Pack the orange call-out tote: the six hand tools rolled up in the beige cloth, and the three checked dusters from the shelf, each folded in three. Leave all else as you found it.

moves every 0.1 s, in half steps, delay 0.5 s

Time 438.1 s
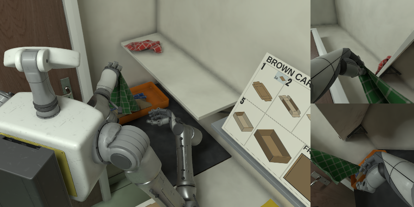C540 R493741513404521520520500598034t514526634i525575636m506576636r489576632e524752393 L457686525508536593475591467000t519446633i525431635m507432635r489436632e384746493

Lt500497499
Lt500497499
Lt500497499
Lt500497499
Lt500497499
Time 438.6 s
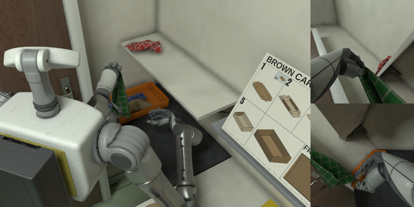C540 R493741513404521520520500598034t514526634i525575636m506576636r489576632e524752393 L457686525508536593475591467000t519446633i525432635m507432635r489436632e384746493

Lt500497499
Lt500497499
Lt500497499
Lt500497499
Lt500497499
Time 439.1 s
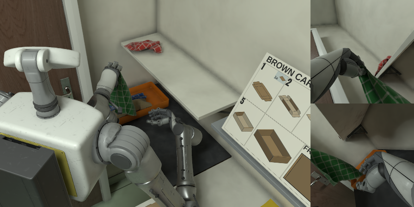C540 R493741513404521520520500598034t514526634i525575636m506576636r489576632e524752393 L457686525508536593475591467000t519446633i525431635m507432635r489436632e384746493

Lt500497499
Lt500497499
Lt500497499
Lt500497499
Lt500498499
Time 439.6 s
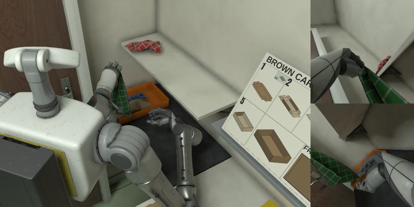C540 R493741513404521520520500598034t514526634i525575636m506576636r489576632e524752393 L457686525508536593475591467000t519446633i525431635m507432635r489436632e384746493

hold
hold
Lt500497499
Lt500497499
Lt500497499
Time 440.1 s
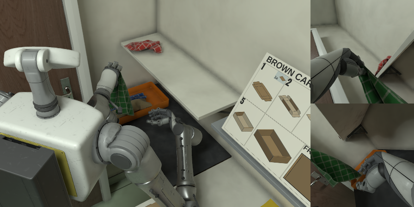C540 R493741513404521520520500598034t514526634i525575636m506576636r489576632e524752393 L457686525508536593475591467000t519446633i525431635m507432635r489436632e384746493

Lt500497499
Lt500497499
Lt500497499
Lt500497499
Lt500497499
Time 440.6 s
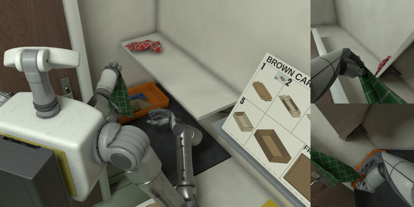C540 R493741513404521520520500598034t514526634i525575636m506576636r489576632e524752393 L457686525508536593475591467000t519446633i525431635m507432635r489436632e384746493

Lt500497499
Lt500497499
Lt500497499
Lt500497499
Lt500497499
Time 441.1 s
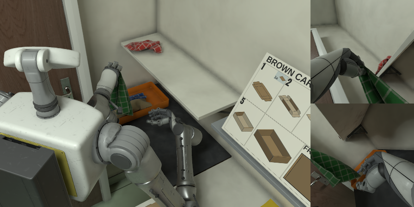C540 R493741513404521520520500598034t514526634i525575636m506576636r489576632e524752393 L457686525508536593475591467000t519446633i525431635m507432635r489436632e384746493

Lt500497499
Lt500497499
Lt500498499
hold
hold
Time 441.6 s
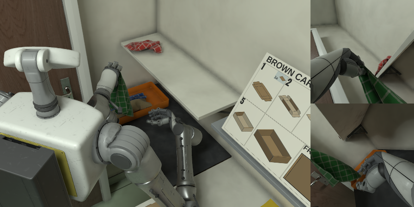C540 R493741513404521520520500598034t514526634i525575636m506576636r489576632e524752393 L457686525508536593475591467000t519446633i525431635m507432635r489436632e384746493

Lt500497499
Lt500497499
Lt500497499
Lt500497499
Lt500497499
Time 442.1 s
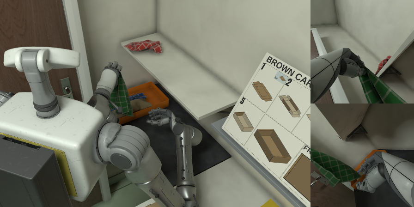C540 R493741513404521520520500598034t514526634i525575636m506576636r489576632e524752393 L457686525508536593475591467000t519446633i525431635m507432635r489436632e384746493

Lt500497499
Lt500497499
Lt500497499
Lt500497499
Lt500497499
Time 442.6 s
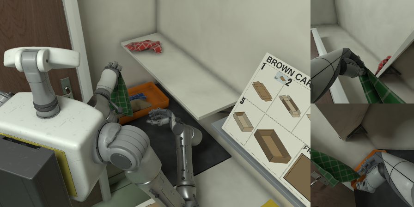C540 R493741513404521520520500598034t514526634i525575636m506576636r489576632e524752393 L457686525508536593475591467000t519446633i525431635m507432635r489436632e384746493

Lt500497499
Lt500497499
Lt500497499
Lt500497499
Lt500497499
Lt500498499
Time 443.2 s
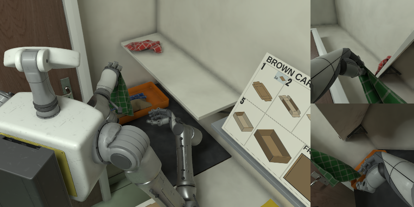C540 R493741513404521520520500598034t514526634i525575636m506576636r489576632e524752393 L457686525508536593475591467000t519446633i525431635m507432635r489436632e384746493

hold
hold
Lt500497499
Lt500497499
Lt500497499
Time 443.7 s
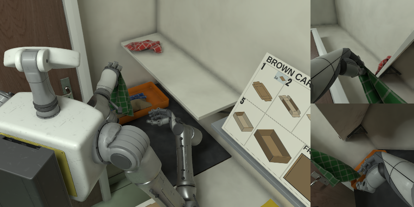C540 R493741513404521520520500598034t514526634i525575636m506576636r489576632e524752393 L457686525508536593475591467000t519446633i525431635m507432635r489436632e384746493

Lt500497499
Lt500497499
Lt500497499
Lt500497499
Lt500497499
Lt500497499
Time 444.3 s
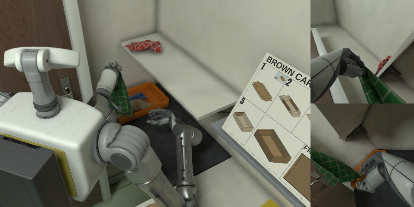C540 R493741513404521520520500598034t514526634i525575636m506576636r489576632e524752393 L457686525508536593475591467000t519446633i525431635m507432635r489436632e384746493

R493492500499498502500 Lt500497499
R487486502501494503500 Lt500497499
R481480505501492503500 Lt500497499
R478476505500492504500 Lt500497499
R475472506501490505500 Lt500497499
R473470507501490505500 Lt500497499
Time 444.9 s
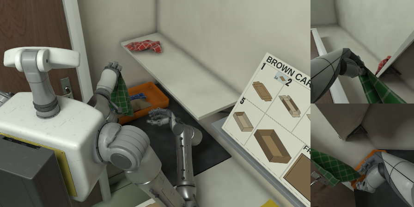C540 R493741513404521520520500598034t514526634i525575636m506576636r489576632e524752393 L457686525508536593475591467000t519446633i525431635m507432635r489436632e384746493

R473472507500490507500 Lt500498499
R471472506500490507500
R471476506501490505500
R470480503501490505500 Lt500497499
R471486501500492504500 Lt500497499
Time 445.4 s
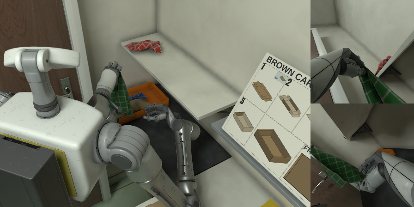C540 R487734515402516512512500599034t514526634i525575636m506576636r489576632e525752399 L457686525508536593475591467000t519446633i525431635m507432635r489436632e384746493

R469490500501494503500 Lt500497499
R466492498501496503500 Lt500497499
R464494497501496503500 Lt500497499
R463496496501496503500 Lt500497499
R462496494499496502500 Lt500497499
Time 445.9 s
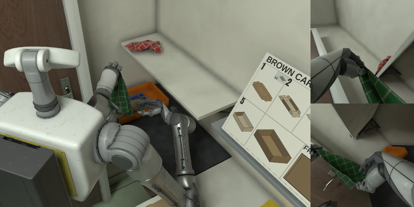C540 R480729516401511503503500600034t514526634i525575636m506576636r489576632e525751404 L457686525508536593475591467000t519446633i525432635m507432635r489436632e384746493

R462496494500496500500 Lt500497499
R465496493500496500500 Lt500497499
R471496494 Lt500497499
R477498496501498503500 Lt500497499
R486498496 Lt500497499
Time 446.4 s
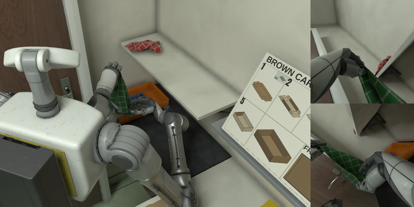C540 R471728516400508499499500600034t514526634i525575636m506576636r489576632e522753407 L457686525508536593475591467000t519446633i525431635m507432635r489436632e384746492

R494498499500498500500 Lt500497499
Lt500497499
R498498499 Lt500497499
Lt500498499
hold
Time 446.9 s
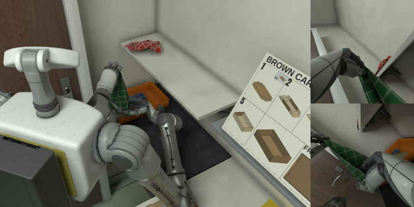C540 R464727515400507496496500600034t514526634i525575636m506576636r489576632e520754407 L457686525508536593475591467000t519446633i525431635m507432635r489436632e384746492

Rt500502500i500498500m500498500r500498500
Rt501506500i500494500m500494500r500495500 Lt500497499
Rr500495500 Lt500497499
Rt501505500i500494500m500494500r500494500 Lt500497499
Rt501504500i500494500m500494500r500494500 Lt500497499
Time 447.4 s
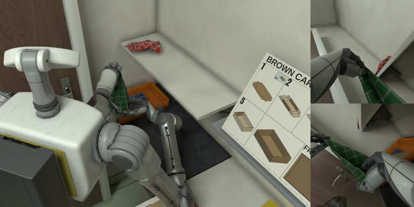C540 R464727514400507496496500600034t514526634i525575636m506576636r489576632e520754408 L457686525508536593475591467000t519446633i525431635m507432635r489436632e384746493

Rt501504500i500494500m500494500r500494500 Lt500497499
Rt501504500i500494500m500494500r500494500 Lt500497499
Rt501504500i500494499m500494499r500494500 Lt500497499
Rt501504500i500494499m500494499r500494500 Lt500497499
Rt501504500i500494500m500494500r500494500 Lt500497499
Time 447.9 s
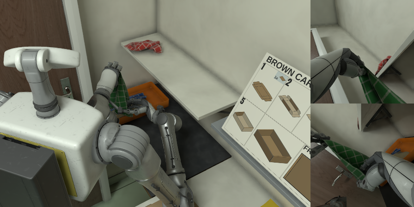C540 R464727514400507496496500600020t516532634i525568636m506569636r489569632e520754408 L457686525508536593475591467000t519446633i525431635m507432635r489436632e384746493

Rt501504500m500495500r500495500 Lt500497499
Rt501504500i500495500m500495500r500494500 Lt500497499
Rt501504500i500494499m500495500r500494500 Lt500497499
Rt501506500m500495500 Lt500497499
Rt500503499i499497499m500498499 Lt500497499
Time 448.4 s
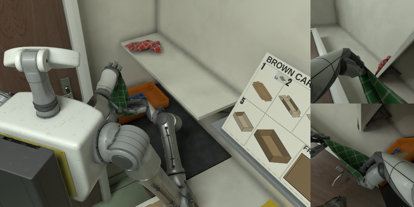C540 R464727514400507496496500600004t517538634i525558635m506559635r489560632e520754408 L457686525508536593475591467000t519446633i525431635m507432635r489436632e384746493

Rt501510497i498494498m500496497 Lt500497499
Rt502516495i497491497m500494497 Lt500497499
Rt502519494i497489496m499493497 Lt500497499
Rt502519494 Lt500497499
Rt502519494 Lt500497499
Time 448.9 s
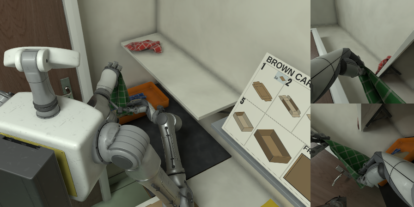C540 R464727514400507496496500600000t517540636i526555636m507555637r489551632e520754408 L457686525508536593475591467000t519446633i525431635m507432635r489436632e384746493

Rt502519494 Lt500497499
Rt502519494 Lt500497499
Rt502519494 Lt500497499
Rt502519494 Lt500497499
Rt502519494 Lt500497499
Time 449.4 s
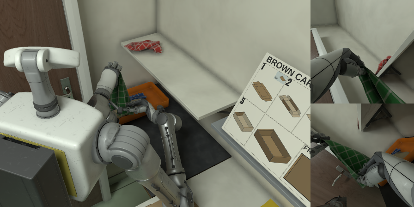C540 R464727514400507496496500600000t517540635i525554636m506554636r489551632e520754408 L457686525508536593475591467000t519446634i525431635m507432635r489436632e384746493

Rt502519494 Lt500497499
Rt502519493 Lt500497499
R498498499501502498500t502519493 L497498498t500497499
R503500502502504492500t502519493 L492504498497498501500t500497499
R509502508505504487500t502519494 L487510495496496500500t500497499
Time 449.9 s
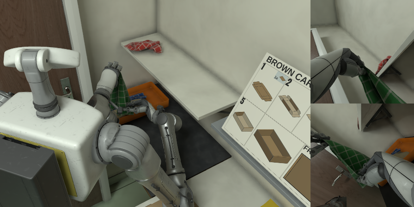C540 R464727514400507496496500600000t517540636i525555636m506554637r489551632e520754408 L457686525508536593475591467000t519446634i525431635m507432635r489436632e384746493

R514504511506506483500t502519494 L484514492494494499500t500498499
R516506512505508480500t502519494 L481516493491492499500t500498499
R518506513507510476500t502519494 L481520493491492499500t500498499
R519506516510510476500t502519494 L481520493491492499500t500497499
R519506516510510476500t502519493 L480520495492492498500t500497499e496508488
R520504517510510476500t502519493 L481522496492492498500t500497499
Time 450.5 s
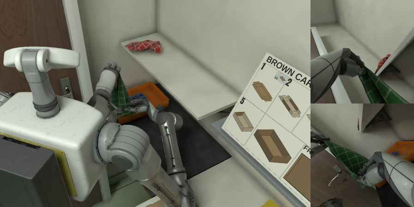C540 R466728516401513498498498600000t517540635i525554636m506554636r489551632e521754408 L455688525506538592476590464000t519445634i525431635m507432635r489436632e384747491

R520504517509510477500t502519493 L485524498492492498500t500497499
R518504517511508478500t502519494e498500511 L488524500492492498500t500497499
R518502517515506479500t502519494 L493524503494492499500t500497499
R516500519517504480500t502519494 L495526504494492499500t500497499
R518502520521502480500t502519494 L495528504493492496500t500497499
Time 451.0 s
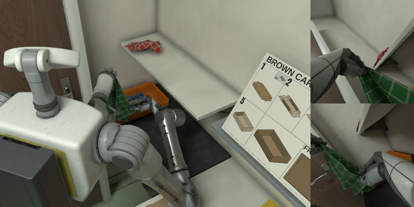C540 R472731521406534509506490599000t517540636i525554636m506554636r489551632e524752409 L450694524500545589479587456000t519446633i525431635m507432635r489436632e383750486

R517502522525498478500t502519494 L495530504493490496500t500497499
R517500522528496477500t502519494 L497530505493490496500t500497499
R516500524528496477500t502519494 L497530505494492494500t500497499e496504491
R516500524529496478500t502519493 L494530506494492494500t500497499
R515500525531496479500t502519493 L494530506494492494500t500497499
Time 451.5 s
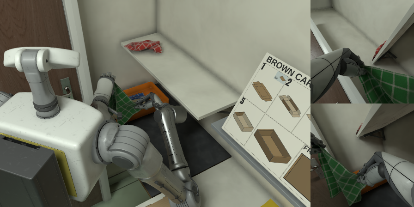C540 R478733526416550519508476597000t517540636i525554636m506553636r489551632e526751412 L448701524495551586485584449000t519446633i525431635m507432635r489436632e383753482

R516500524530496481500t502519493 L497528505496492495500t500498499
R514498523527496481500t502519494i497489496m500494497 L497526505496492495500
R512496523528496484500t502519494 L497524505497492493500
R512494523528496484500t502519494 L500524504499492495500t500497499
R513490524530494485500t502519494 L503524507499494495500t500497499
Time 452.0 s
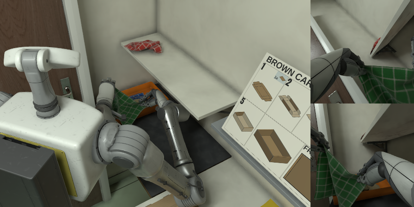C540 R484734534428561533495449586000t517540636i525554636m506553636r489551632e531747415 L447711526490557582494581442000t519446634i525431635m507432635r489436632e382755477

R513488524531494484500t502519493 L507524509499494495500t500497499
R512486526531496484500t502519493 L505524510499494495500t500497499e507500500
R511484525530494485500t502519493 L505524510499492495500t500497499e509498501
R509480524531494488500t502519494 L507520511499492495500t500497499
R506480525528496489500t502519494 L508518510499494495500
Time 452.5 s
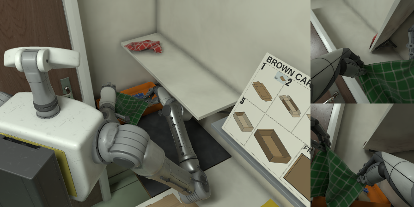C540 R489733542436561546482430569000t517541636i525555636m506553636r489551632e536743418 L448719528487559579502580440000t519446633i525431635m507432635r489436632e382756473

R504482524524498491500t502519494 L508514510499494497500t500495498i500503499
R502484524521498496500t502519494 L505510510499494497500t500497499i500502499
R500484523516500500500t502519493 L503504511499494497500t500497499
R496484523514502504500t502519493 L502498513501496498500t500498499
R495484525513502505500t502519493 L500494516503494499500t500498499
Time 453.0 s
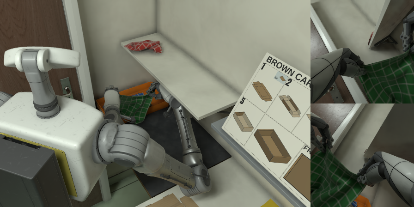C540 R493729549441554559470417546000t517540636i525555636m506553636r489551632e535742425 L450725531485561578510579440000t519446633i525431635m507432635r489436632e385756472

R492484528511502509500t502519494 L496492519503494499500t500498499
R489484531511502509500t502519494 L494490522504494500500
R487482530513502510500t502519494 L493486524504494500500
R487482530513502510500t502519493 L492484525504494500500
R487484530512502512500t502519493 L491484527506494501500
